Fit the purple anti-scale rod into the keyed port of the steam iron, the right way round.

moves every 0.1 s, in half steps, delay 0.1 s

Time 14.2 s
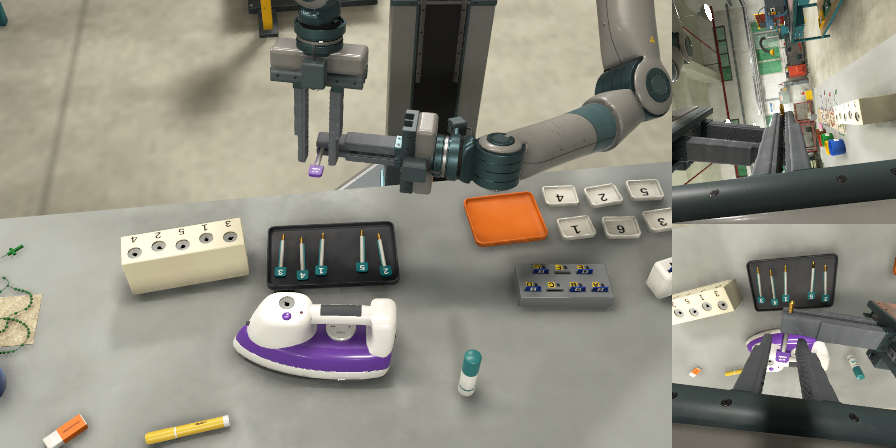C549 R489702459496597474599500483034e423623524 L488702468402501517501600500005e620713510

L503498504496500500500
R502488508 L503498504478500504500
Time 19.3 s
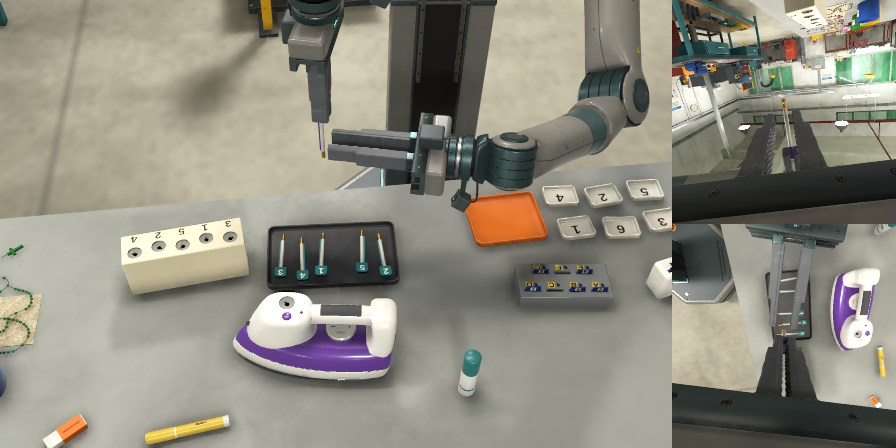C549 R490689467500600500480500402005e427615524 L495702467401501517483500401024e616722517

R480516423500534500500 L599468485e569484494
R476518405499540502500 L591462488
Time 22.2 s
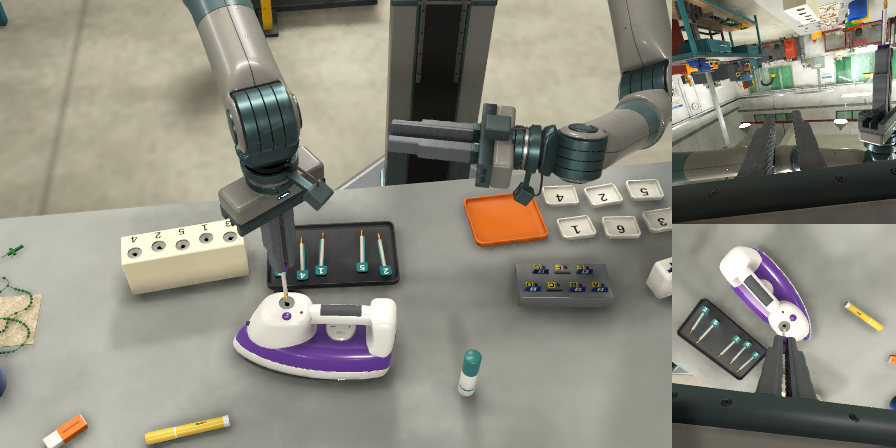C549 R477713418500600501421500438005e456636501 L515694464401501517483500401024e632719517

R500512504
R501512503
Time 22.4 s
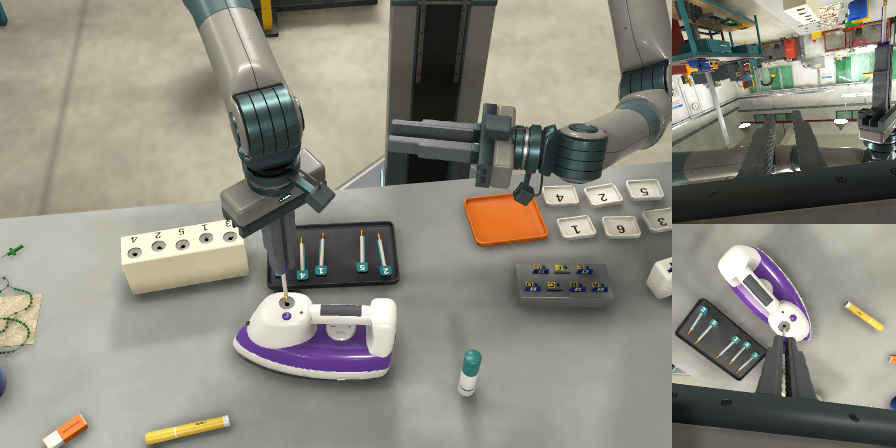C549 R477714418499600501421500438005e456636501 L515694464401501517483500401024e632719517

R501512503
R503512504
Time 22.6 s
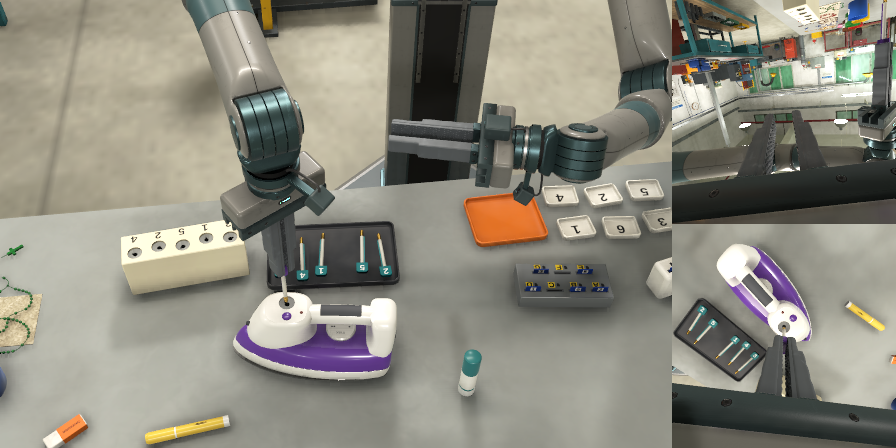C549 R477716418499600501421500438005e456637501 L515694464401501517483500401024e632719517

R503512504
R501512503
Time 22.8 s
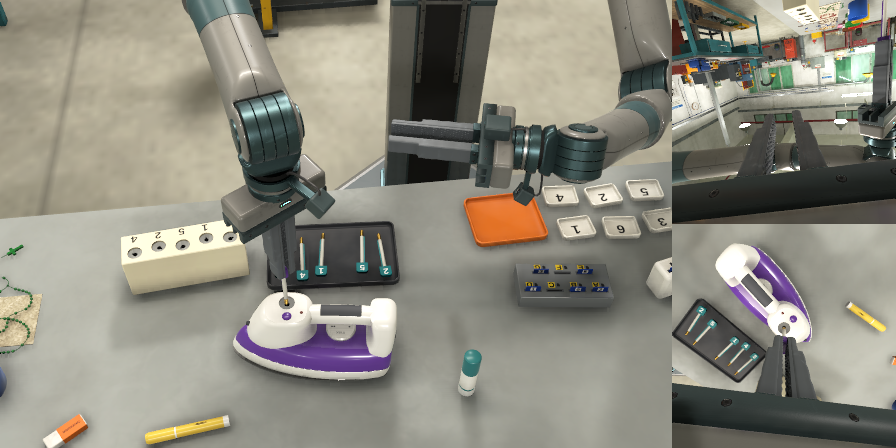C549 R477717418499600501421500438005e456638500 L515694464401501517483500401024e632719517

R501512503
R500514504
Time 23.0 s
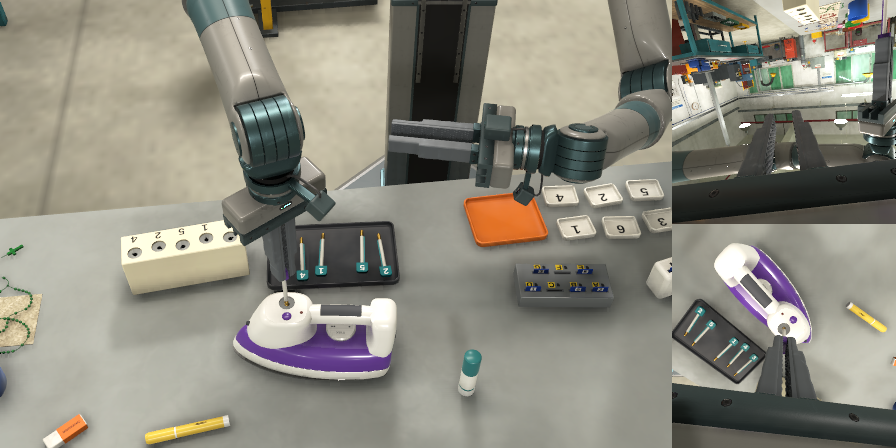C549 R477718418499600501421500438005e456638500 L515694464401501517483500401024e632719517

R502514505
R502514505
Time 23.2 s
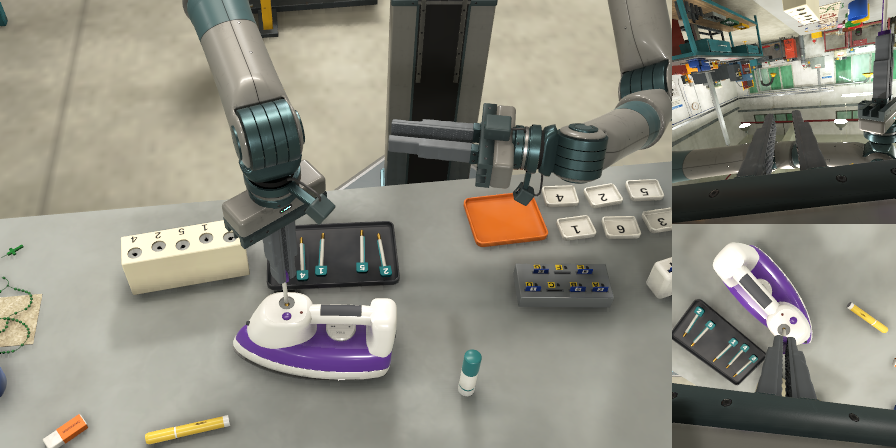C549 R477719418499600501421500438005e456639500 L515694464401501517483500401024e632719517

R503512504
R501512503
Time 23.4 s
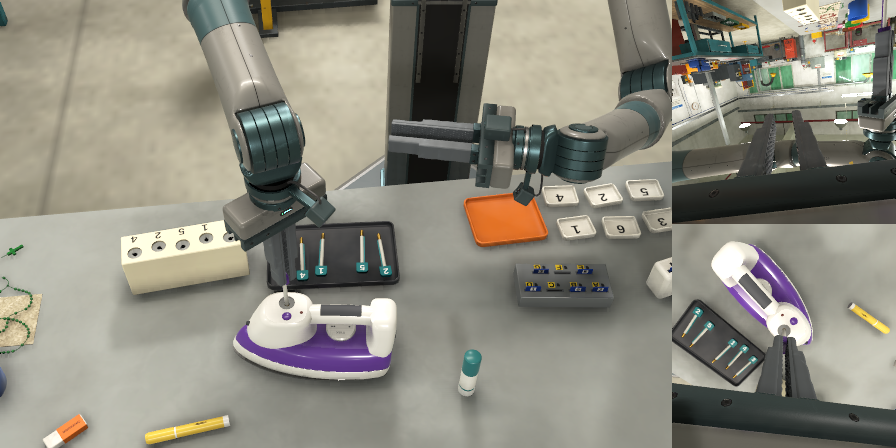C549 R477721418499600501421500438005e456640500 L515694464401501517483500401024e632719517

R501512503
R501512503
